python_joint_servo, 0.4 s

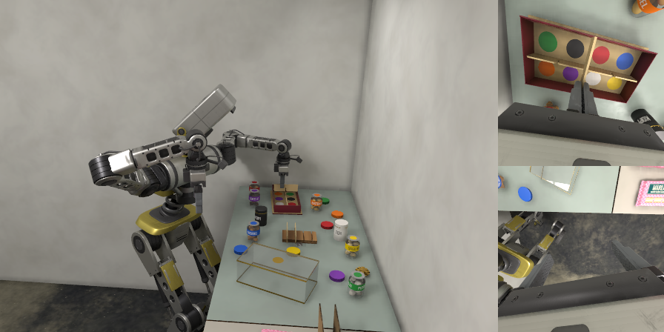R joints 141 53 -107 108 126 -104 5, 350 -232 340, 0 0 -100, 76 -65 0, 110. L joints 97 131 -96 118 86 -91 -154, 147 543 94, 0 0 -100, 63 -77 0, 2. Torso joints 318. Base. Camera 1273 -1096 938, -59 72 -35, 77 64 2
right.servo_j([2.457, 0.930, -1.867, 1.889, 2.192, -1.815, 0.090])
right.gripper.move(0.110)
left.servo_j([1.698, 2.292, -1.681, 2.061, 1.492, -1.595, -2.682])
left.gripper.move(0.002)
torso.move(0.318)
base.move(0.000, 0.000, 0.000)

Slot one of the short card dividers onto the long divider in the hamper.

left.servo_j([1.694, 2.288, -1.729, 2.057, 1.472, -1.548, -2.685])
left.gripper.move(0.000)
